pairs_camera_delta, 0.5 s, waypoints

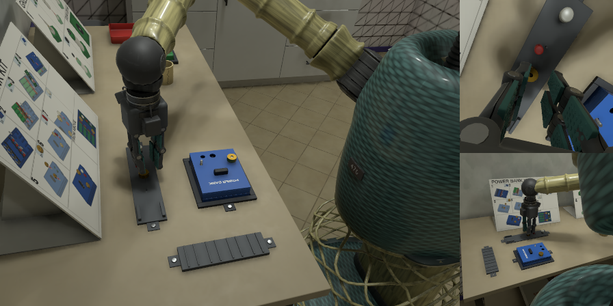R -180 12 845, -9 78 62, 86 -25 44, 26. Camera 609, 9 -78 -62

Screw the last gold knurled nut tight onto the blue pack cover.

position x=-10 y=+6 z=+3 rotation rx=+1.1 ry=-11.3 rz=-8.7
